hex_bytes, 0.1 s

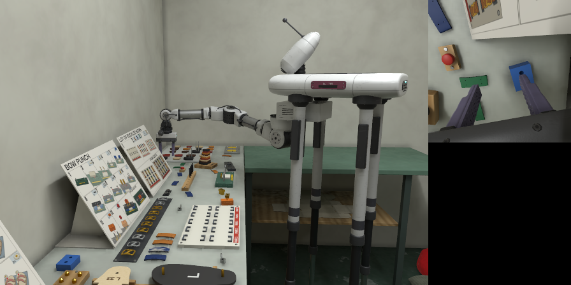R -271 426 1940, -1 100 0, -100 -1 1, 58. Base. Camera 516, 0 18 98, 100 1 0

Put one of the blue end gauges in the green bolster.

80080080080080080078C8F98347FB
